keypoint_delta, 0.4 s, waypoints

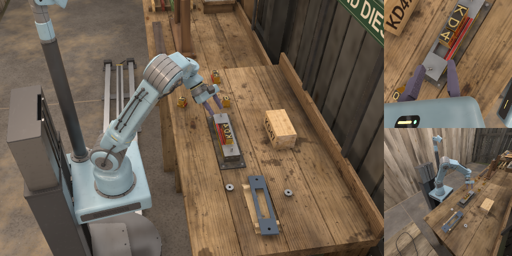R 83 983 1147, 53 71 -48, -67 -1 -75, 45. Base. Camera 1084, 0 68 73, 100 0 0

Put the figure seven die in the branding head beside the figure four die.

R450500496504504603571504572 B500500500
